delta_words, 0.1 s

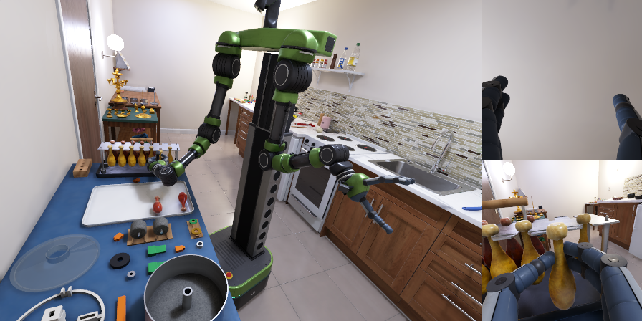R -379 524 1128, -16 1 99, 99 -1 16, 9, tips 0 -15 144, 12 9 145, -12 12 146. L 464 275 490, 47 -8 -88, 4 100 -7, 126, tips 0 75 145, 12 -74 147, -12 -74 147. Base. Camera 652, 6 39 92, 99 -15 0

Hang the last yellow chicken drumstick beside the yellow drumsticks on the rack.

R left 3 away 12 tipaway 1 close 9t500521489i500484492m500481492 L tipaway 0 B500500500
